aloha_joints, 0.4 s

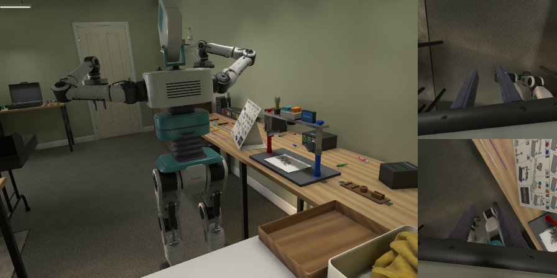R joints 130 56 -98 110 -60 106 -85, 370 -261 392, 0 0 -100, -62 -78 0, 50. L joints 103 77 -75 108 -78 115 -128, 371 400 337, 0 0 -100, 29 -96 0, 39. Torso joints 381. Base. Camera -1302 327 576, 90 -32 -29, -35 -93 -7
[1.801, 1.338, -1.316, 1.891, -1.355, 2.003, -2.239, 0.31, 2.273, 0.983, -1.718, 1.919, -1.050, 1.848, -1.491, 0.39, 0.381, 0.000, 0.000, 0.000]

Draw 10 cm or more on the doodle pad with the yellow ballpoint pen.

[1.802, 1.340, -1.315, 1.894, -1.354, 2.003, -2.238, 0.31, 2.274, 0.986, -1.717, 1.922, -1.049, 1.848, -1.490, 0.39, 0.381, 0.096, 0.000, 0.001]
